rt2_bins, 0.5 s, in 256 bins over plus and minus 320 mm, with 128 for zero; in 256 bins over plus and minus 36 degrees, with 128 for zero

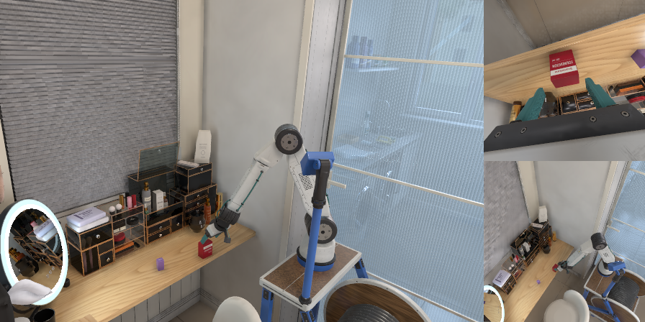R 683 222 113, 57 -3 -82, 6 100 1, 78. Camera -378 1283 1030, 61 -73 -32, -76 -65 5

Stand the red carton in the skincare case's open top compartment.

0 131 128 123 126 127 126 83
